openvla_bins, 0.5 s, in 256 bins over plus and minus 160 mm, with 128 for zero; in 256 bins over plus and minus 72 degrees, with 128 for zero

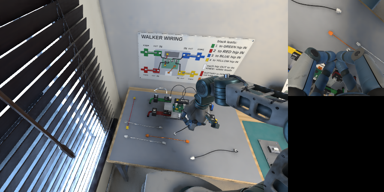R 234 139 680, 0 66 75, -94 -25 22, 7, tips 0 -14 157, 14 0 158, 0 12 157, -16 0 159. Base. Camera 806, 0 -66 -75

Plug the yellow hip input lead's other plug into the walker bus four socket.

128 152 121 128 110 107 10 128 128 128 128 128 128 128 128 128 128 128 128 128 128 128
